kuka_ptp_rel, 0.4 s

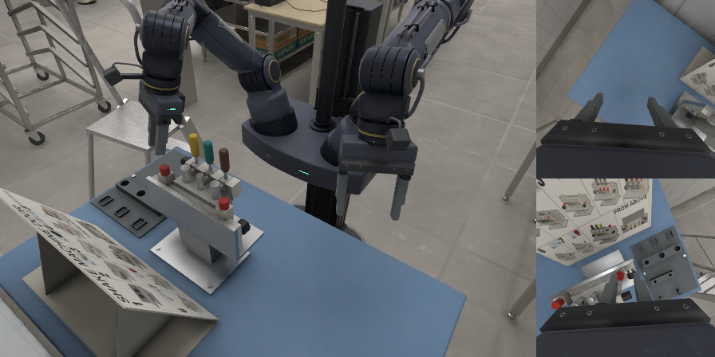R joints -9 44 40 57 -55 92 60, 582 -64 261, 25 -9 -96, -34 -94 0, 28. L joints -12 10 -18 83 -26 68 28, 496 367 267, 29 17 -94, 50 -86 0, 80. Torso joints 500. Base. Camera 941 491 710, -60 -45 -66, -60 80 0

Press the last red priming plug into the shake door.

R: PTP_REL {A1 4.43, A2 -6.38, A3 0.14, A4 -1.47, A5 2.80, A6 3.61, A7 -7.58}
R: GRIP(59.9)
L: PTP_REL {A1 0.04, A2 0.06, A3 -0.01, A4 -0.06, A5 0.04, A6 0.00, A7 -0.05}
